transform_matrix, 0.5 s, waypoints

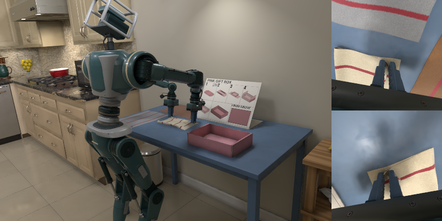R 518 -124 823, -17 -1 -99, -99 0 17, 12. L 518 93 823, -17 -1 -98, 98 -1 -17, 10. Base. Camera -717 -1188 1374, 65 70 -28, 72 -69 -7
right matrix: 0.003 -0.986 -0.168 0.518 -1.000 -0.002 -0.008 -0.124 0.007 0.168 -0.986 0.823; gripper: 0.012
left matrix: 0.006 0.985 -0.173 0.518 1.000 -0.008 -0.008 0.093 -0.009 -0.173 -0.985 0.823; gripper: 0.010
base: 0.000 0.000 0.000

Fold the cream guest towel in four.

right matrix: 0.003 -0.990 -0.139 0.532 -1.000 -0.002 -0.007 -0.124 0.007 0.139 -0.990 0.823; gripper: 0.020
left matrix: 0.007 0.990 -0.142 0.532 1.000 -0.008 -0.005 0.092 -0.006 -0.142 -0.990 0.823; gripper: 0.021
